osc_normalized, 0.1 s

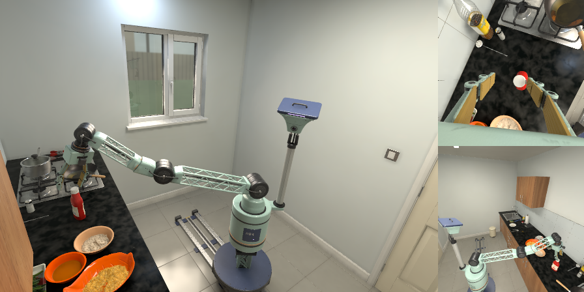R 286 -1119 246, 5 -35 -93, -77 59 -26, 96. Base. Camera 1418 -346 1023, -92 4 -39, 1 100 8

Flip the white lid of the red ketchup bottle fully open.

[-0.042, 0.027, -0.018, 0.028, 0.006, 0.008, 0.09, 0.000, 0.000, 0.000]
